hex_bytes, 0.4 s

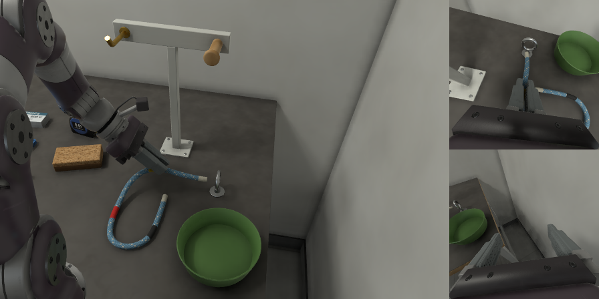R 150 485 135, 47 51 72, 85 -4 -53, 94. L -114 535 555, 70 71 -7, -10 0 -100, 10. Camera 1422, 4 65 76, 100 -6 0

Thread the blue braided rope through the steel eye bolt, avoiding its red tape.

80080080080080080000087D81E82D8068017F5FFF
